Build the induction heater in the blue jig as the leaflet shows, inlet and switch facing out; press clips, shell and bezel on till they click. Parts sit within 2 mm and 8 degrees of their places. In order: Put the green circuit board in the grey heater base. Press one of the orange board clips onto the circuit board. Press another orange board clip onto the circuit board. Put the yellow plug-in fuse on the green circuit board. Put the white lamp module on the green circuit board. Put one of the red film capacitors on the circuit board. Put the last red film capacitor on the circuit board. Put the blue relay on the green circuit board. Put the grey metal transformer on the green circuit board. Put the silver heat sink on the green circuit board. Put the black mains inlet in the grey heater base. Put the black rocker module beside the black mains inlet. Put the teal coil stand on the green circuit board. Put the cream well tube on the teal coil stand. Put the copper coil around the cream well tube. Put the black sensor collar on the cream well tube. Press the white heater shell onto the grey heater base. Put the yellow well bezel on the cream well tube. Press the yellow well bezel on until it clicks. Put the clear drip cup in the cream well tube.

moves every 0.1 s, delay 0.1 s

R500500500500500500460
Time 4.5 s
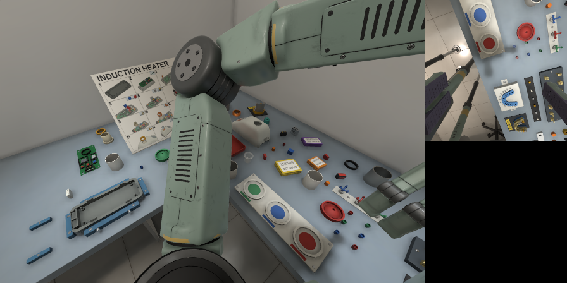C543 R568553274500600500595500532120e497527318

R493501505500500500460
R482503514500500500460
R469505523500500500460
R457507530500500500460
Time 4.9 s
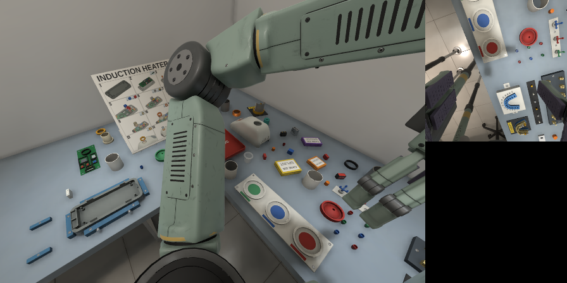C543 R563554278500600500595500532105e493529320

R450508532500500500460
R446509532500500501460e441524500
R446510529500500501461e432514486
R444510527e426510474
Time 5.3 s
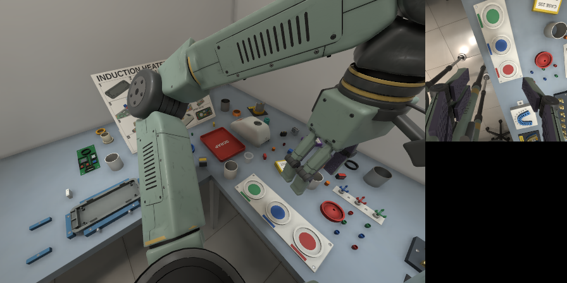C543 R541558292501600500595499532069e472540323

R442511526e427509465
R443511524e433509459
R443511522500499501500e439508452
R441511521500498501500e445508446
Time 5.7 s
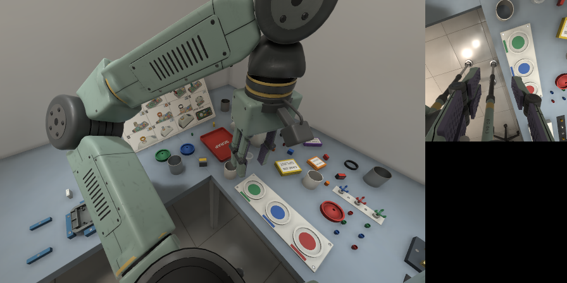C543 R513563304501600499594499533044e434547304

R441510519500497501500e452508443
R440511519500496501500e459507441
R440511519501496501500e466507441
R441511517501496501500e475500439
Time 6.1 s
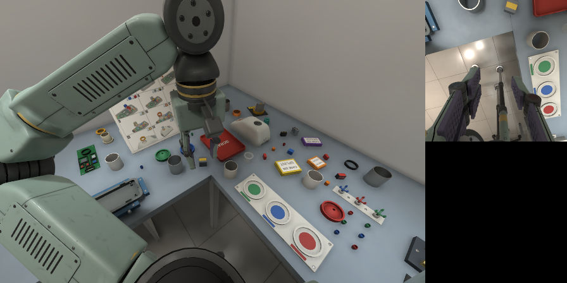C543 R491568311501600499593499537044e419550285

R441511517500495501500e483489435
R441510517500495501500e492481437
R441510517501496501500e500478444
R439511518501496501500e500489460
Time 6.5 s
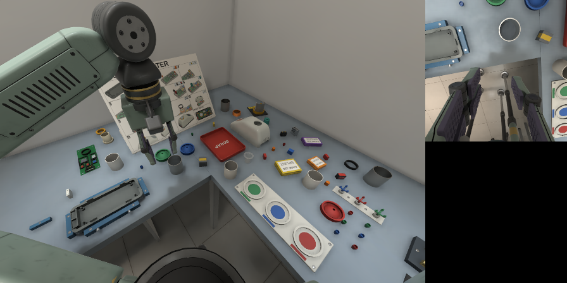C543 R465572319501600499590500543044e410547259

R441510518501496501500e497504480
R440511519501496501500e499500485
R441511520501496501500e501497491
R440511520501496501500e499503500
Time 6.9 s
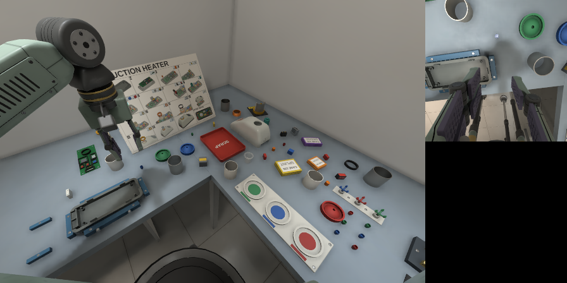C543 R439577326501600500588500548044e410545246

R442511522500496501500
R441511524500496501500
R442510525501496501500
R443509526501496501500
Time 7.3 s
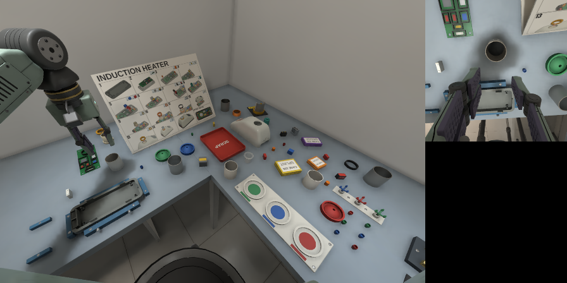C543 R413582335501600499585499553044e409548249

R443507529501496502500
R444505531501497502500
R448505531500498502500
R455507529500498501500
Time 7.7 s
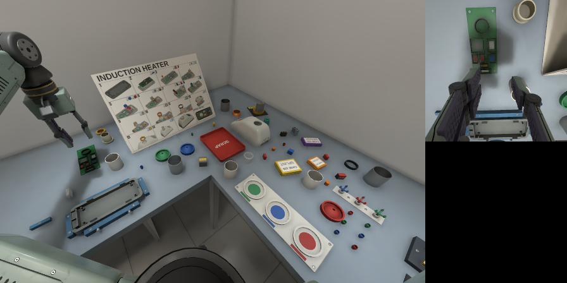C543 R389585347501600500582499557044e410551261

R467509524501498502500
R476512518501498502500
R487511512
R495509507
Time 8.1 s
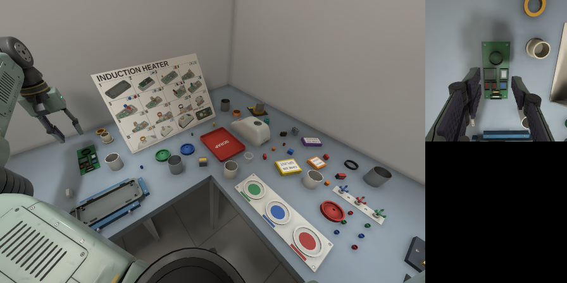C543 R375589355501600499580499559044e414553277

R499504503
hold
hold
R500502501
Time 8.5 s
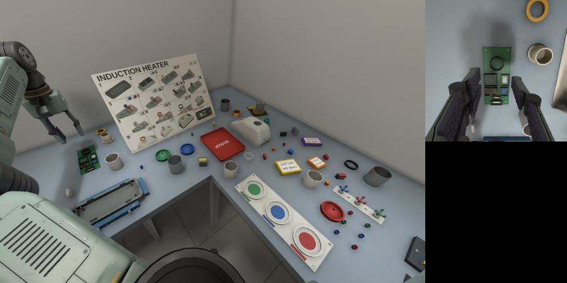C543 R375591356500600500580500559044e414554279

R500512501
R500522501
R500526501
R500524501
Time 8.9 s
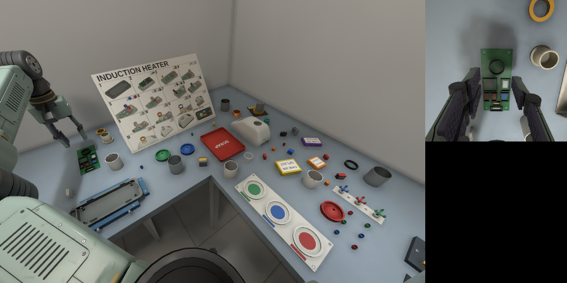C543 R375597357500600500580500559044e413556277

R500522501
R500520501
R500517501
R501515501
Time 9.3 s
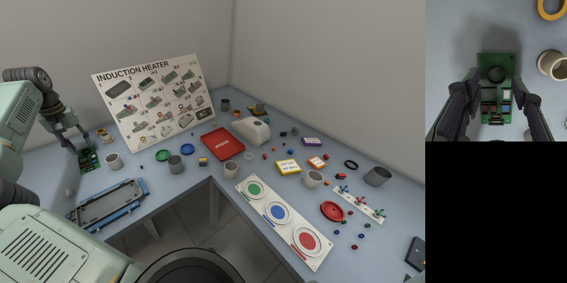C543 R375606357500600500580500559044e411561276

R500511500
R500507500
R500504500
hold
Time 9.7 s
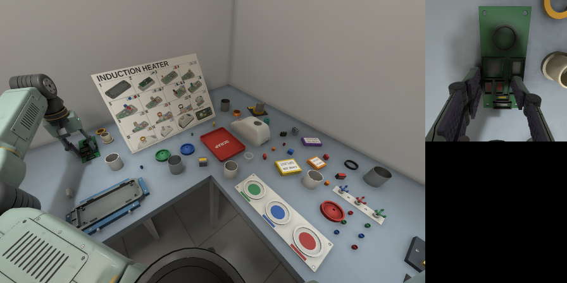C543 R375610357500600500580500559044e410564275

hold
R500486500
R500470500
R500460500
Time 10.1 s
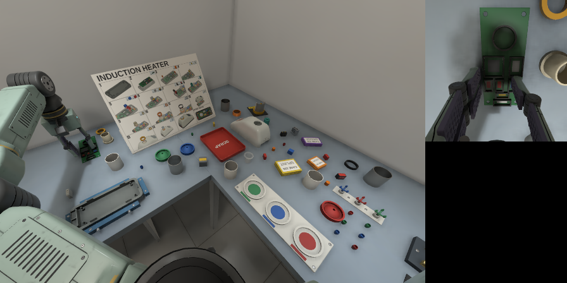C543 R375604357500600500580500559044e411561276

R501461500
R500462500
R500465500
R500479500
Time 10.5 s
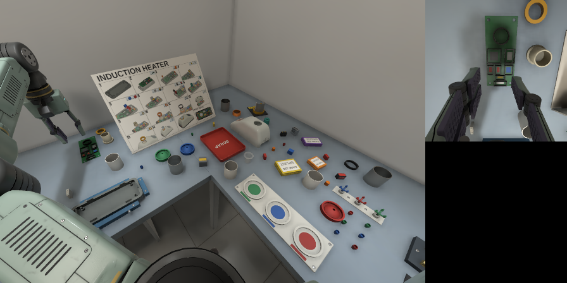C543 R375590357500600500580500559044e414554279

hold
hold
hold
B501500501
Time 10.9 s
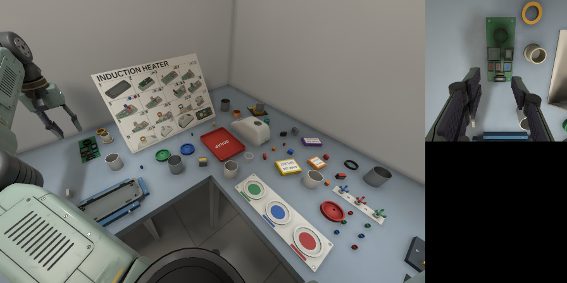C543 R375586357500600500580500559044e416552281

R500500500 B508504505
B520510512
B528514517
B524512515
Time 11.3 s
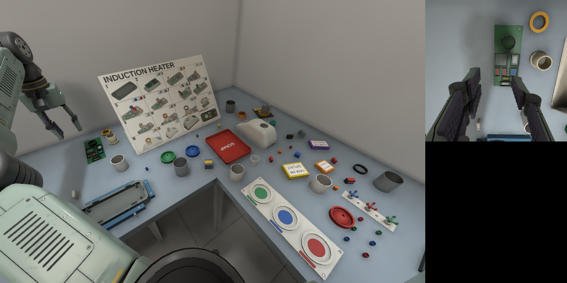C543 R375586357500600500580500559044e417552281

B512506507
hold
hold
hold
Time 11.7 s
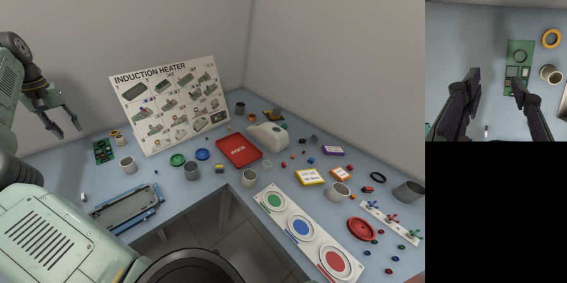C543 R375586357500600500580500559044e415552281

hold
hold
hold
R506506508
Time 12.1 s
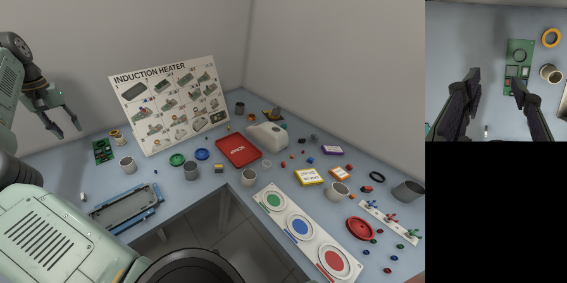C543 R375586357500600500580500559044e416552281

R512512516500501500500
R517515522500502500500
R518514523500503500500
R514514518
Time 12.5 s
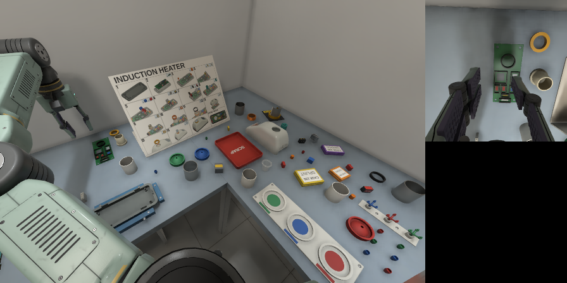C543 R380591364500600500582500558044e417554284

R508515511500502500500
R503512505
R502508502
hold
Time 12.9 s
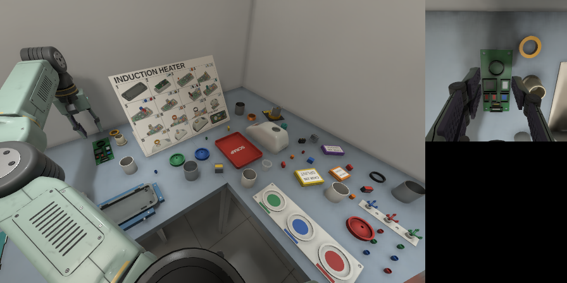C543 R384597369500600500583500556044e418556288

hold
hold
R499510500
R499520500
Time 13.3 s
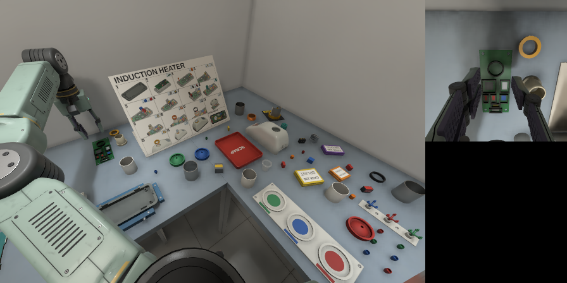C543 R384597369500600500583500556044e417557287

R499523500
R500520500
R500517500
R500515500
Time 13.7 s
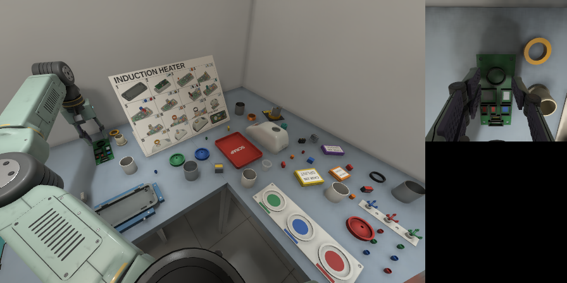C543 R383608369500600500583500556044e415562285

R500511500
R500506500
hold
R500501500
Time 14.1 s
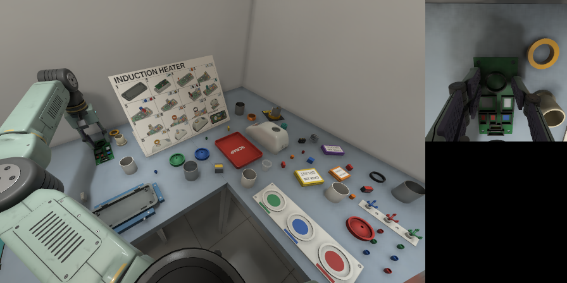C543 R384611369500600500583500556044e414564285

hold
hold
R500500500500500500480
hold
hold
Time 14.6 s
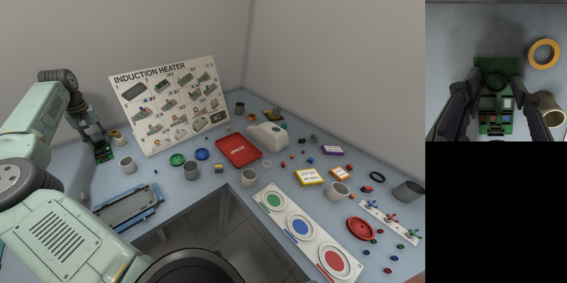C543 R384611369500600500583500556040e414564285

hold
hold
hold
R500500499500500500492
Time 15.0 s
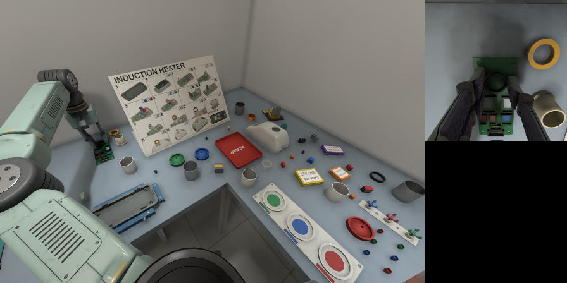C543 R384611369500600500583500556030e414564285

hold
hold
hold
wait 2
R500489500
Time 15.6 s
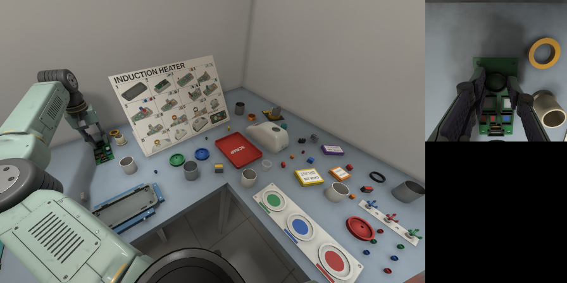C543 R384611368500600500583500556030e414564285

R501477499500498500500
R506464490500491500500
R513457478500483500500
R521463464500477500500
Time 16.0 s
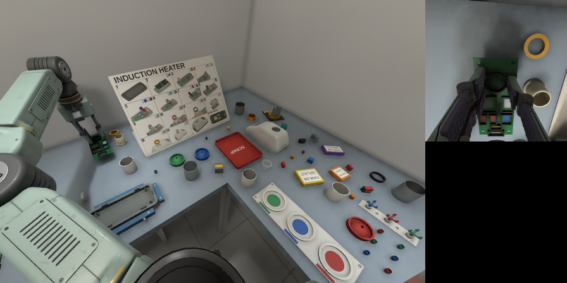C543 R385599365500600500577500564030e415559283

R528476453500472500500
R531487447500469499500
R532494445499467498500
R534498444499465498500
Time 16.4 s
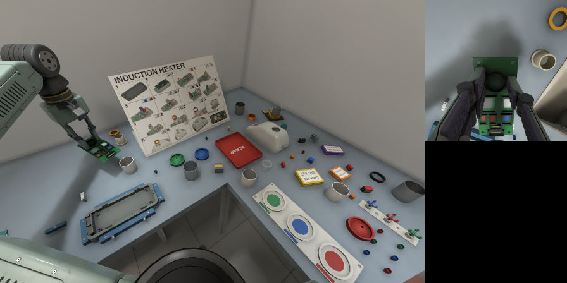C543 R397590345498600501544500590030e409552261

R534500445499465498500
R534501444499465498500
R533501445499466498500
R533503446499468499500
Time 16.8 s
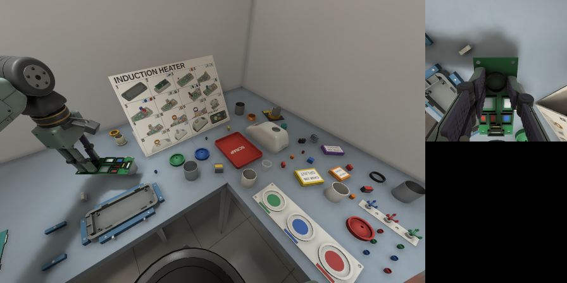C543 R413590318499600501487499599030e410548230

R532506447500470499500
R528510453500475498500
R523514461499481498500e517498461
R516516474499487499500
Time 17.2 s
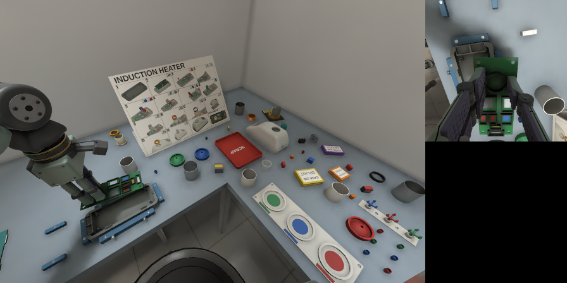C543 R424593300499600501454499589030e416546213

R510515486500492499500
R504512494500495499500
R501506498
hold
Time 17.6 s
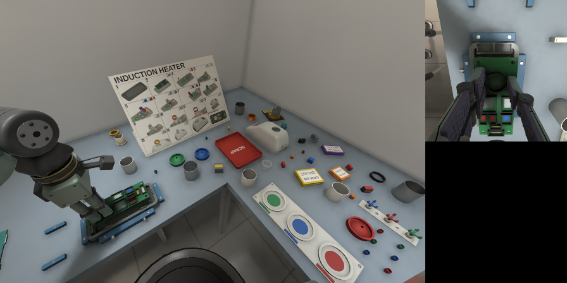C543 R428599294500600500444500583030e420547204

hold
hold
R502505500
R503509500
R502511500
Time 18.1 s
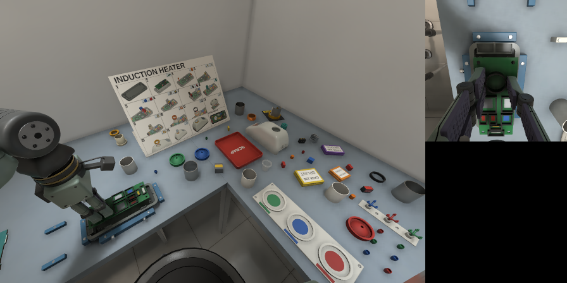C543 R429600294500600500444500583030e419548204

R501510500
R500508500
R500505500
R500504500
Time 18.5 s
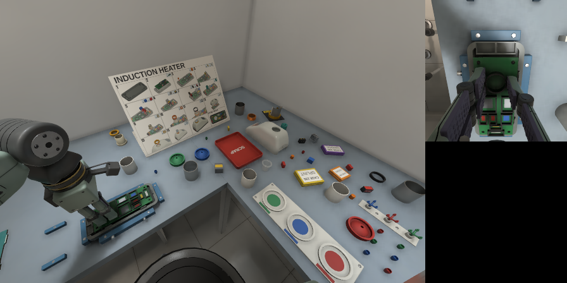C543 R429604294500600500444500583030e419549204

R500504500
R500504500
R500504500
hold
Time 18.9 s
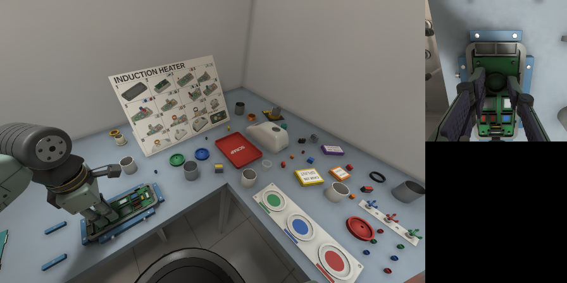C543 R429606294500600500444500583030e418550204

hold
R500500500
hold
R500500500500499500510
R500500500500499500507
